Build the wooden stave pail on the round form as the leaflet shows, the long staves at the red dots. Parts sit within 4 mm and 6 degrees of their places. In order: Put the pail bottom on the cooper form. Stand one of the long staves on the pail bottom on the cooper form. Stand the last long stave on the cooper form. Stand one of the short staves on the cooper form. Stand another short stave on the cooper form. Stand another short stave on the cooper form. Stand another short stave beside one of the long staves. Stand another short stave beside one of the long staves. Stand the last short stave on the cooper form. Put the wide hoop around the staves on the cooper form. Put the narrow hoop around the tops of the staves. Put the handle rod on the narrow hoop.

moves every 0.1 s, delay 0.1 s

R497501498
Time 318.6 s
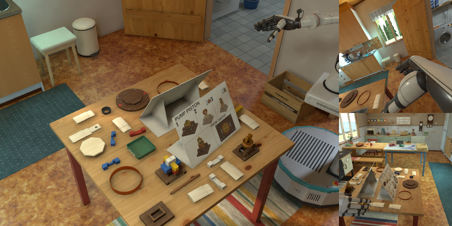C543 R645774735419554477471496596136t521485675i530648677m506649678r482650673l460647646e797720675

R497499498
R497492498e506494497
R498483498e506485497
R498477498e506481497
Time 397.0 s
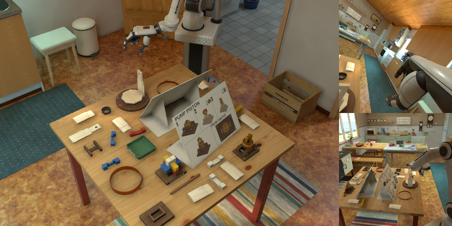C543 R445798723450586489414449493042t521523676i522610678m509562605r486557594l469556585e533702818

B505435583
B505433585
B505435581
B505436581
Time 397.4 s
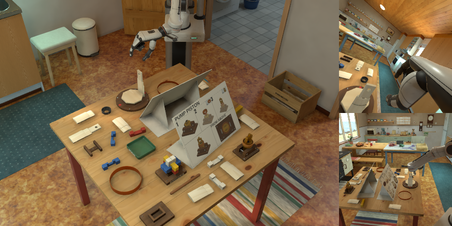C543 R456798705454586476419449472042t521523676i522610678m509562605r486557594l469556585e518702820

B504438579
B504438579
B504440576
B504443572
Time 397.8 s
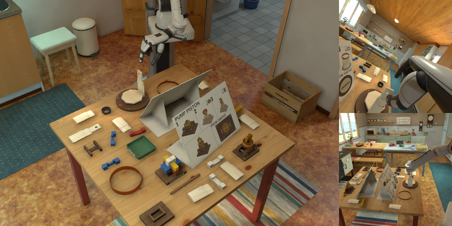C543 R470798692461586466428449453042t521523676i522610678m509562605r486557594l469556585e503702818

B504445569
B503450564
B503453560
B502456555
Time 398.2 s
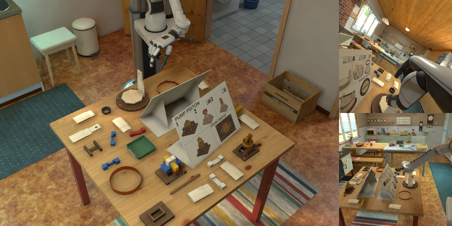C543 R485798683469586459439449439042t521523676i522610678m509562605r486557594l469556585e490702813

B502461549
B501465544
B501470538
B501475532
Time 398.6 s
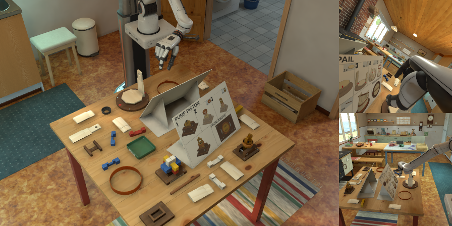C543 R496798679475586455449449431042t521523676i522610678m509562605r486557594l469556585e482702808

B501480526
B500485519
B500491512
B500496505
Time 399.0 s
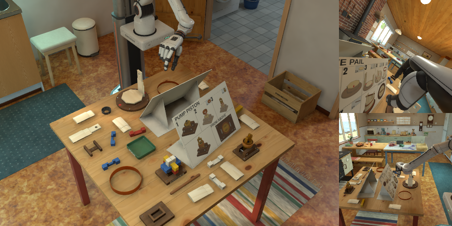C543 R502798678479586453454449428042t521523676i522610678m509562605r486557594l469556585e478702805

hold
hold
B500499500
B500494500
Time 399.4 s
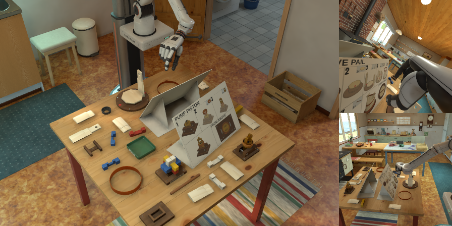C543 R503798678479586453454449427042t521523676i522610678m509562605r486557594l469556585e478702804

B500486500
B499477500
B499470499
B499463499
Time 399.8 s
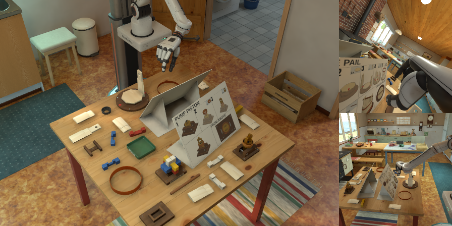C543 R497798673479586453454449428042t521523676i522610678m509562605r486557594l469556585e473702801

B499456499
B498450499
B498444499
B498439499
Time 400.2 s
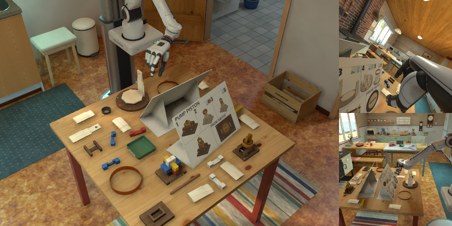C543 R480798661479586453454449428042t521523676i522610678m509562605r486557594l469556585e458702789

B498436499
B498432500
B498429500
B498430499
